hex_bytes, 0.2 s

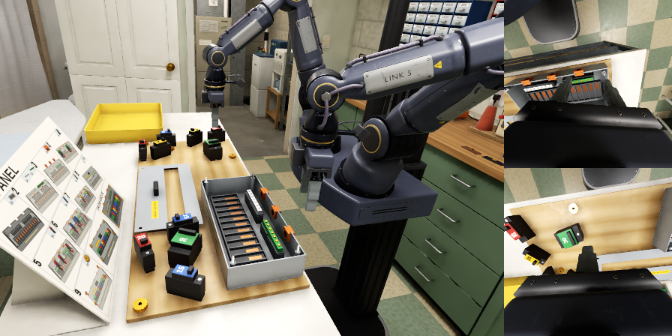R -108 367 1046, 1 100 0, 23 0 -97, 0. L 139 348 568, 0 100 0, 1 0 -100, 60. Base. Camera 532, 3 45 89, 100 -6 0

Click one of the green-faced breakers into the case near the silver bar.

7FD74E8B88087F872EA2E80080080080080080073B800800800
